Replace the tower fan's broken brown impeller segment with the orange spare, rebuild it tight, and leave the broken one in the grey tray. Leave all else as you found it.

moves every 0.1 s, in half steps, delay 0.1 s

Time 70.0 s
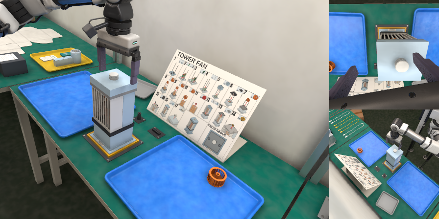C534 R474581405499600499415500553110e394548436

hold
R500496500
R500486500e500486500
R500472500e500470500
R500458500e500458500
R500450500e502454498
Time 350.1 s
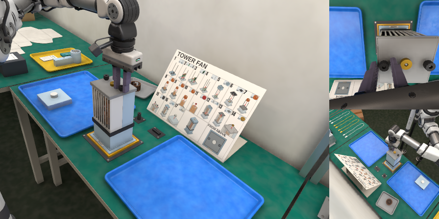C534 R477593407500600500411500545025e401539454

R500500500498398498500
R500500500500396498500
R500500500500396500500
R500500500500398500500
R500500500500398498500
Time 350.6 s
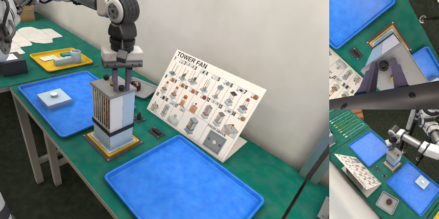C534 R477593407500600500411500455025e400532454

R500500500500396498500
R500500500498402500500e497482496
R500500500498438500500
hold
hold
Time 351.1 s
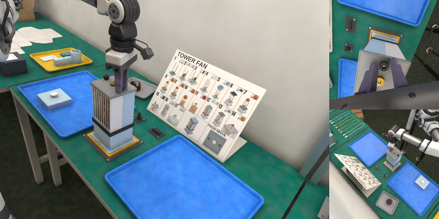C534 R477593407500600499472499404025e399527452

R500500500502500500475
hold
hold
hold
R500500500500508500500
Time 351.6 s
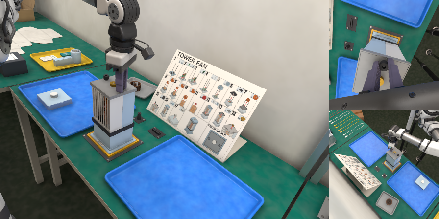C534 R477593407500600500474500404016e400526452

R500500500500544500500
R500500500500584500500
R500500500500606500500
R500500500500604502500
R500500500500568502500
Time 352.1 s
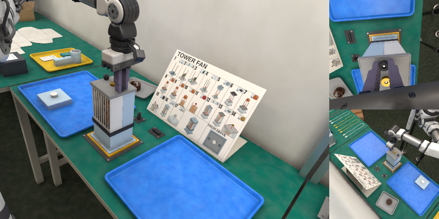C534 R477593407500600500432500427016e399530453

hold
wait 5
R500500498
hold
hold
R500500498500546500500
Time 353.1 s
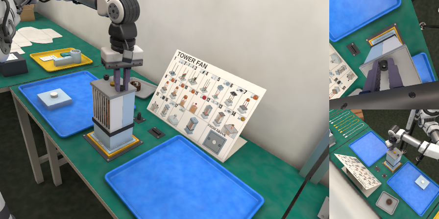C534 R477593407500600500414500450015e400532453

R500500498502590500500
R498500500502610500500
R498500500500604500500
R498500498500568502500e505522503
hold
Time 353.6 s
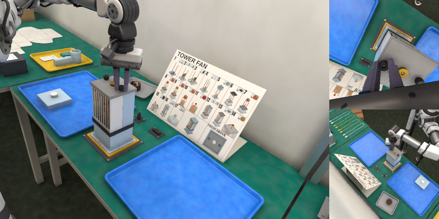C534 R477593407500600500401501514016e400536454

R500502498500506500500
R500502500500502500500
hold
R498500498500508500500
R498500498500544500500
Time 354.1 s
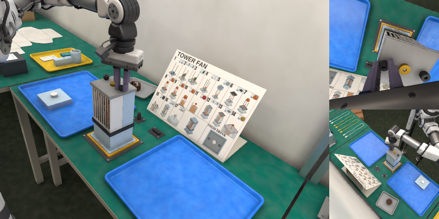C534 R477593407500600500404500527015e401538454

R498502500500584500500
R498502500500606502500
R498500500500604502500
R500500500500568500500
hold
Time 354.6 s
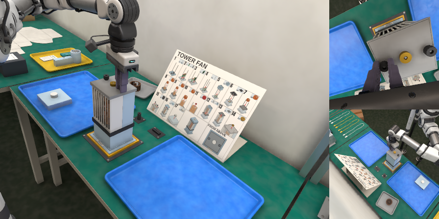C534 R477593407500600500446500584016e401541455

hold
hold
R500500500502546500500
R500500500502590500500
R500500500500610502500
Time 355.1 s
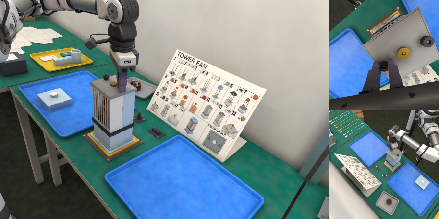C534 R477593407500600500468500595016e401542455

R500500500500604502500
R500500500500568500500
R500502500502528500500
hold
hold
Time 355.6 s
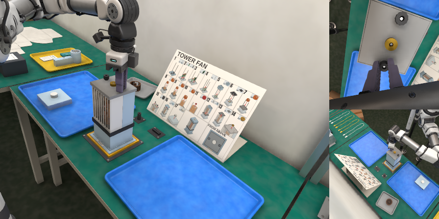C534 R477593407500600500526500597016e401546455

R500500500500502500510
hold
hold
hold
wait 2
R500500500500494500500
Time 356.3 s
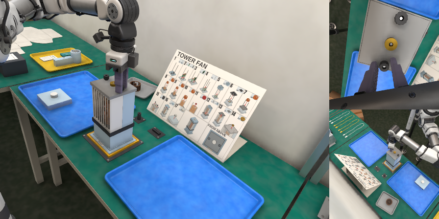C534 R477593407500600500527500596026e401546455

R500500500500458500500e502500500
R500502500500420500500
R500500500500400500500
R500500500500398500500
R500500500500398498500
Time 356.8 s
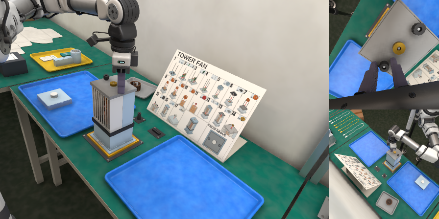C534 R477593407500600500480500598026e401544455

R500500500498396498500
R500500500498396498500
R500500500500396500500
R500500500500398500500
R500500500500398500500
